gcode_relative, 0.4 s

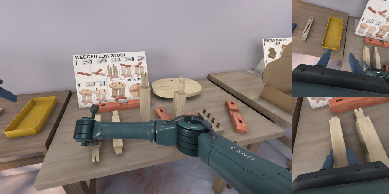R 590 93 18, 66 4 -75, 5 -100 0, 36. L 571 337 241, 64 -1 -77, -1 -100 0, 56. Base. Camera 117 -19 469, 84 -19 -51, -22 -98 0

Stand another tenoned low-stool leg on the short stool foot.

T1 G91 G1 X0.2 Y-3.3 Z49.9 A0.0 B0.0 C0.0 S0.0
